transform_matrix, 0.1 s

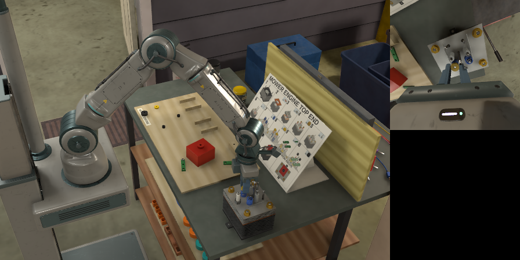R 517 -257 858, 0 0 -100, -24 -97 0, 19. Base. Camera -26 -1170 1926, 29 72 -62, 93 -38 0
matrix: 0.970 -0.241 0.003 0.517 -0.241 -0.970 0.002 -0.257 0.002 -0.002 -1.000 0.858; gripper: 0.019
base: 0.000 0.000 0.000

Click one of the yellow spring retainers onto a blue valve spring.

matrix: 0.971 -0.241 0.003 0.517 -0.241 -0.971 0.001 -0.257 0.003 -0.002 -1.000 0.858; gripper: 0.000
